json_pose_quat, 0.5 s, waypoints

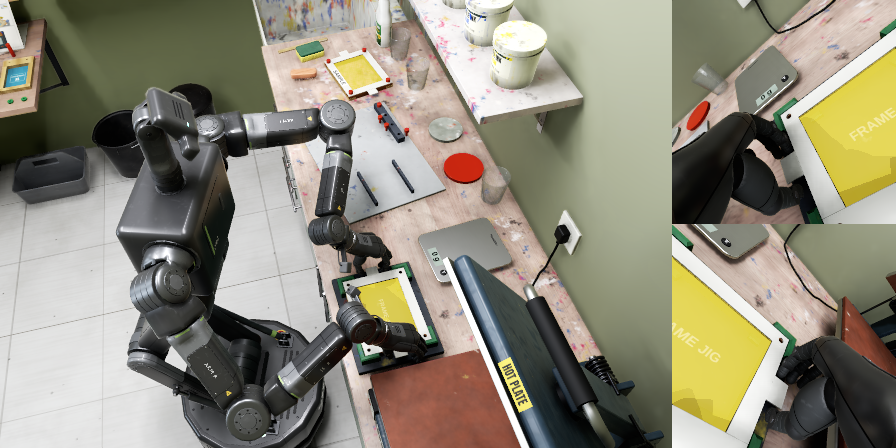R 523 -184 41, 5 -10 -99, 94 35 2, 39, tips 15 20 124, 21 74 125, 4 73 126, -12 74 122, -28 76 109. L 435 53 40, 2 1 -100, -94 -34 -2, 39, tips 15 -19 125, 24 -73 126, 6 -74 125, -10 -40 64, -21 -39 59. Base. Camera 494 -835 1383, -10 61 -79, 99 10 -5
{"right": {"position": [0.523, -0.184, 0.041], "rotation": [0.050, 0.570, 0.819, -0.024], "gripper": 0.039, "thumb": [0.015, 0.020, 0.124], "index": [0.021, 0.074, 0.125], "middle": [0.004, 0.073, 0.126], "ring": [-0.012, 0.074, 0.122], "little": [-0.028, 0.076, 0.109]}, "left": {"position": [0.435, 0.053, 0.040], "rotation": [0.010, -0.819, 0.573, -0.007], "gripper": 0.039, "thumb": [0.015, -0.019, 0.125], "index": [0.024, -0.073, 0.126], "middle": [0.006, -0.074, 0.125], "ring": [-0.010, -0.040, 0.064], "little": [-0.021, -0.039, 0.059]}, "base": [0.000, 0.000, 0.000]}

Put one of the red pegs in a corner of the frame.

{"right": {"position": [0.524, -0.187, 0.065], "index": [0.021, 0.073, 0.125], "middle": [0.004, 0.073, 0.125], "ring": [-0.012, 0.075, 0.122]}, "left": {"position": [0.434, 0.057, 0.064], "gripper": 0.040, "ring": [-0.010, -0.040, 0.066], "little": [-0.021, -0.039, 0.060]}}
